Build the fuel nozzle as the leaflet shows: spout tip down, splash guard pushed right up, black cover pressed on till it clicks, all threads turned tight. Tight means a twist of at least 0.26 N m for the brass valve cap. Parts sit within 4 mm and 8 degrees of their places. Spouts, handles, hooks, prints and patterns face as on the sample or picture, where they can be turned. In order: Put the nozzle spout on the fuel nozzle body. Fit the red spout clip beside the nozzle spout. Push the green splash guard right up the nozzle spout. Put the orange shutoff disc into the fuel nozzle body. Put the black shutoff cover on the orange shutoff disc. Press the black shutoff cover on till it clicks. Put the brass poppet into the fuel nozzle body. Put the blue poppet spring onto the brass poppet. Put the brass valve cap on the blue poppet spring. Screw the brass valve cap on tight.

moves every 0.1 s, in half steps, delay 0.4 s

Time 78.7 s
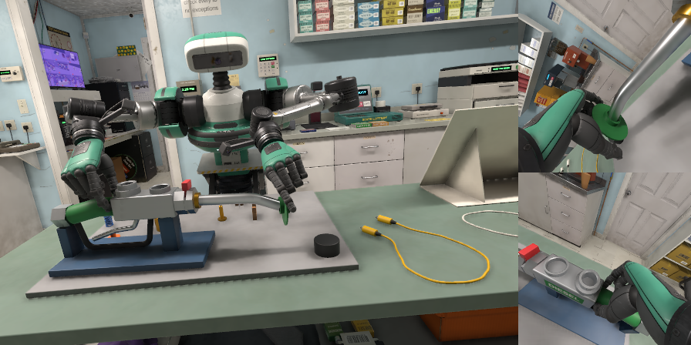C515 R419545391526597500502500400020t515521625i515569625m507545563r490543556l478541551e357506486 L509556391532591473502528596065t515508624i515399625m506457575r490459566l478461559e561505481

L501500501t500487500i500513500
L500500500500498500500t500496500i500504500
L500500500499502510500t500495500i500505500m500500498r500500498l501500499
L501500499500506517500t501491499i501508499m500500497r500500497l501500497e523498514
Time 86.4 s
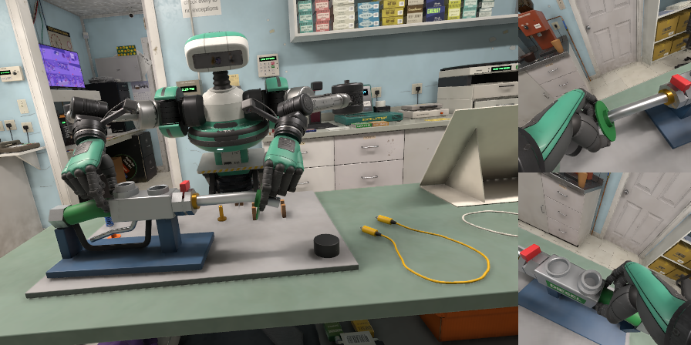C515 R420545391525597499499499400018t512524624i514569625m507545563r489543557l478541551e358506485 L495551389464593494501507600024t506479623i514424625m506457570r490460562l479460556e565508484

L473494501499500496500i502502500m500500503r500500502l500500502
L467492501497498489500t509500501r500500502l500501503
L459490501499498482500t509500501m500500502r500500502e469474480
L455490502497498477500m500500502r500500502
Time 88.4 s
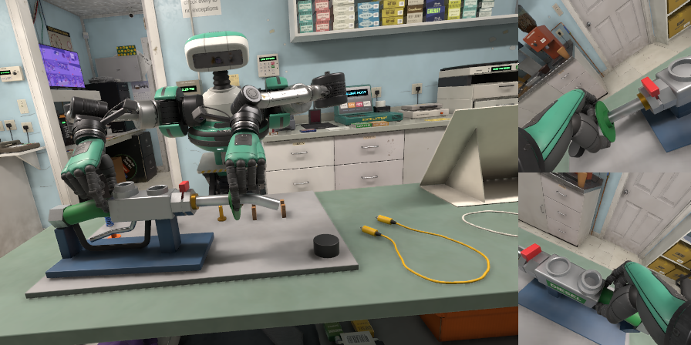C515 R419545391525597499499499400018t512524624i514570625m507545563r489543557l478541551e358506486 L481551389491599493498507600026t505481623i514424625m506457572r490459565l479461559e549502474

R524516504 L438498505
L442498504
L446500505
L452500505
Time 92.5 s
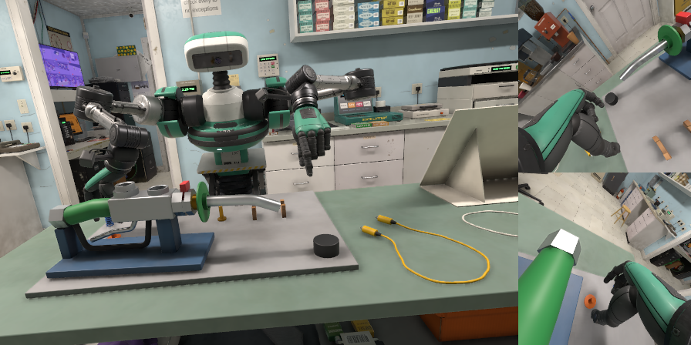C515 R400564417500600500405500531038t515510624i515583626m507544574r490540566l478539559e375496474 L522543418500600500498500600052t515500624i515408625m506457574r490459566l478461560e582500504

hold
L501498501
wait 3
R503512500500498500500t500505500i500495500
R504524499
R504534499500498500500t500505500i500495500
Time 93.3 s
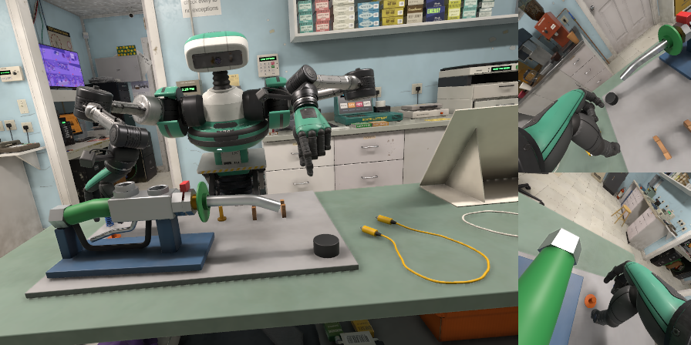C515 R400564417500600500405500531038t515510624i515583626m507544574r490540566l478539559e375496474 L522543418500600500498500600052t515500624i515408625m506457574r490459566l478461560e582500504

R503534500t500504500i500495500
R501532501t500504500i500495500
R500524500i500495500
R499514501t500504500i500494500
Rt500504500i500494500
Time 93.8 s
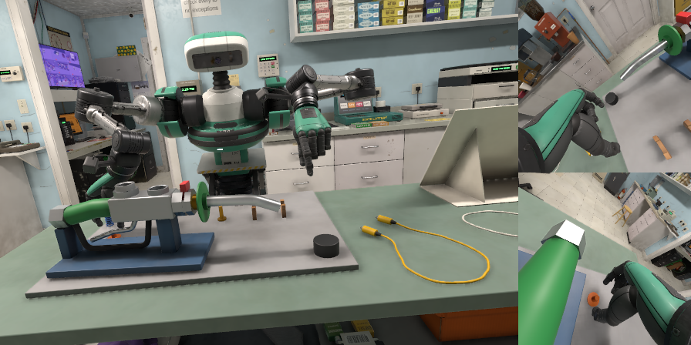C515 R400569416500600500405500530031t515515624i515578626m507544574r490540566l478539559e376499473 L522543418500600500498500600052t515500624i515408625m506457574r490459566l478461560e582500504

Rt500504500i500494500
Rt500504500i500494500
Rt500504500i500494500
Rt500504500i500494500
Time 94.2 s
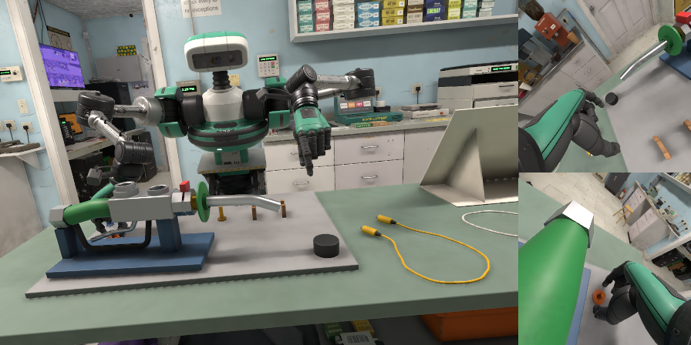C515 R400573416500600500405500530023t515519624i515571626m507544574r490540566l478539559e376501473 L522543418500600500498500600052t515500624i515408625m506457574r490459566l478461560e582500504

R500500500t500504500i501494500
Rt500504500i501494500
Rt500504500i501494500
Rt500504500i501494500
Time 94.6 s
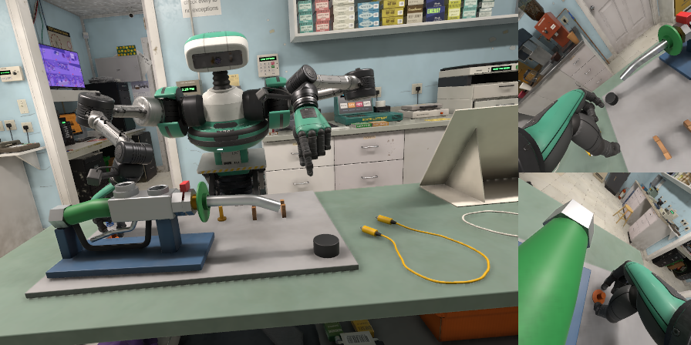C515 R400573416500600500405500530014t515524624i515563626m507544574r490540566l478539559e376501473 L522543418500600500498500600052t515500624i515408625m506457574r490459566l478461560e582500504

Rt500505500i501494499
Rt500502500i500498499
Rt500504499i500494498
Rt501508498i501491497m500500498r500500497l501501498
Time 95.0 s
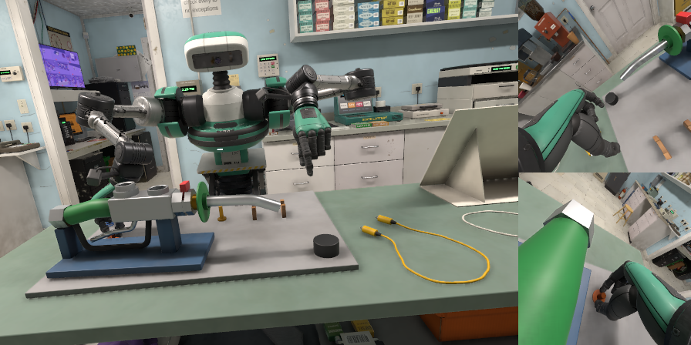C515 R400573416500600500405500530006t515529624i516556626m507544574r490540566l478539559e376501473 L522543418500600500498500600052t515500624i515408625m506457574r490459566l478461560e582500504

Rt501509497i502490496m500500497
R500496500t501511497i502488496m500500497r500500497l501500497
R500480500500498500500t500509498i501491498m500500497r500500497l500500498
R501460499500494500500t500506499i500494499m500500497l500500498
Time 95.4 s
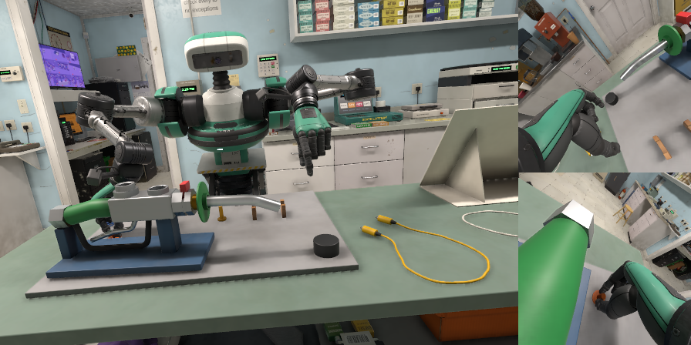C515 R400573416500600500405500530003t515530624i516553626m507544573r490540565l479539559e376501473 L522543418500600500498500600052t515500624i515408625m506457574r490459566l478461560e582500504

R510434496499482499500i501494498m500500497r500500497l500500498e494464508
R518416490500466500500m500500497r500501498l500501498e496452513
R526404483500450500500t501508498e496448516
R531400480500440500500i500497499e493450518
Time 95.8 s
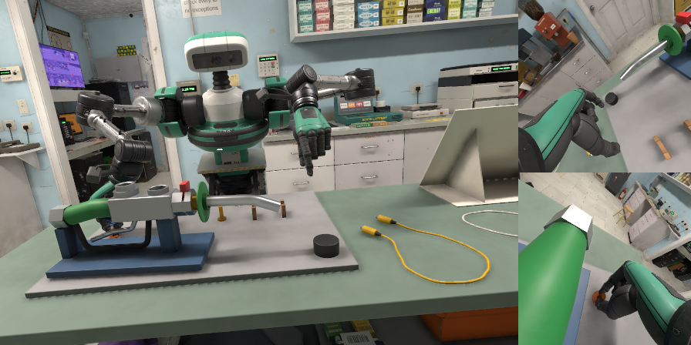C515 R401570416500600500404500528003t515530624i516553626m507544569r490540561l479540556e375499474 L522543418500600500498500600052t515500624i515408625m506457574r490459566l478461560e582500504

R531402480500434500500r500501500e491450523
R531402480500434500500m500500501
R533404479500434500500
R536408476499434499500
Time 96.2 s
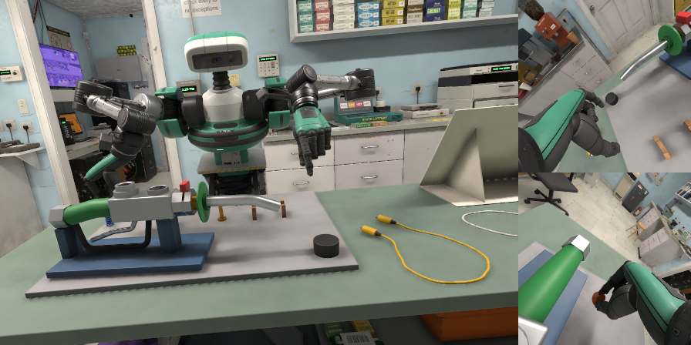C515 R405551413500600500400500497004t514528625i517551625m507544566r490541559l478541554e374489476 L522543418500600500498500600052t515500624i515408625m506457574r490459566l478461560e582500504

R548428469499434499500
R561452462499434499500e513486499
R577476453500434500500e527492488
R584492446500434500500t502511497i501496498m500500499r500500499e534500480
